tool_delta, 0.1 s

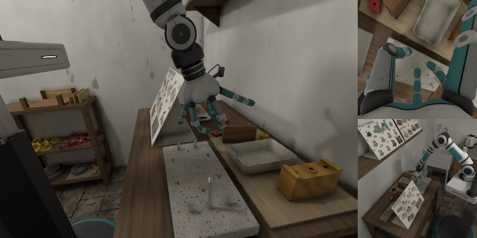R 91 206 431, 35 94 3, -24 12 -96, 47, tips 0 -32 146, 113 -37 129, 19 26 147, -19 26 146, -113 -37 129. Base. Camera 361, -2 40 92, 100 6 0

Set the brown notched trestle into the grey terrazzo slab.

R500500500500500500501t500500500i500500500m500500500r499500500l500501499 B516535500
